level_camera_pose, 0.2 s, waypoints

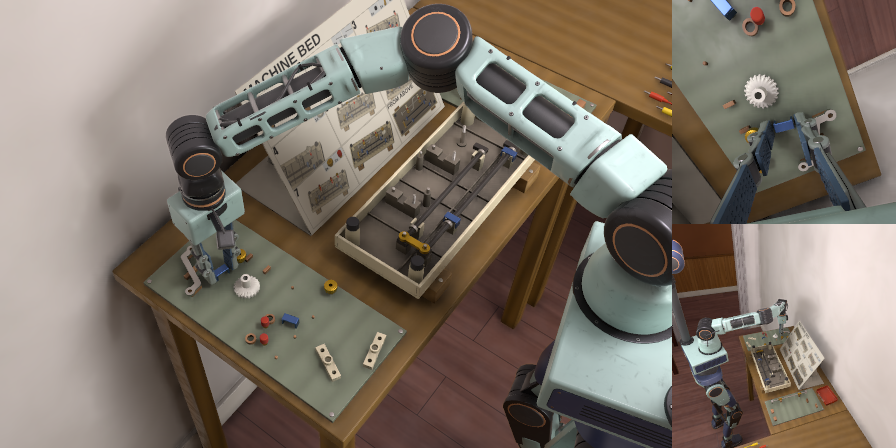R -199 1062 731, 0 100 0, -75 0 -66, 31. Base. Camera 1093, -1 79 61, 100 1 0
R450765433500600500425500434031 B500500500

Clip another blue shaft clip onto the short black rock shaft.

R450766433500600500425500433031
